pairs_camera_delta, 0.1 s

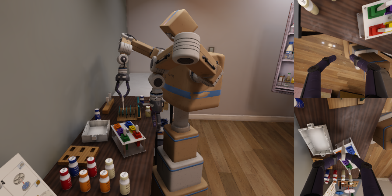R -161 -16 1270, -1 99 16, 100 2 -8, 6, tips 0 -11 145, 0 11 146. L 44 142 947, 1 94 35, -24 -34 91, 34, tips 0 26 146, 0 -25 146. Base. Camera 683, -1 -94 -35

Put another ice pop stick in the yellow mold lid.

R: position x=+22 y=+18 z=-50 rotation rx=-0.8 ry=-9.0 rz=-3.5 grip=-6 thumb thumb_x=+0 thumb_y=+12 thumb_z=-5 index index_x=+0 index_y=-19 index_z=-9 | L: position x=+0 y=+0 z=+0 rotation rx=+0.1 ry=+0.0 rz=+0.0 grip=+1 thumb thumb_x=+0 thumb_y=+0 thumb_z=+0 index index_x=+0 index_y=+1 index_z=-1 | base forward=+0 left=+0 turn_left=+0.0
